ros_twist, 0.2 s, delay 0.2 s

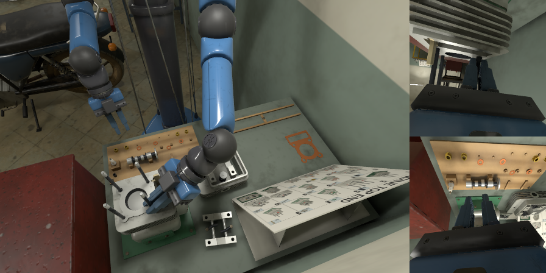R 364 -137 146, 39 17 -90, -39 92 0, 20. L 652 -31 202, 30 -76 -58, 93 36 1, 10. Base. Camera 803 72 714, -54 9 -84, 15 99 1

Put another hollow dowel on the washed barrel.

right_twist: {linear: {x: 0.000, y: 0.000, z: 0.000}, angular: {x: 0.00, y: 0.00, z: 0.00}}
right_gripper: {position: 0.020}
left_twist: {linear: {x: 0.000, y: 0.000, z: 0.024}, angular: {x: 0.00, y: 0.02, z: 0.10}}
left_gripper: {position: 0.000}
cmd_vel: {linear: {x: -0.001, y: -0.001}, angular: {z: 0.00}}
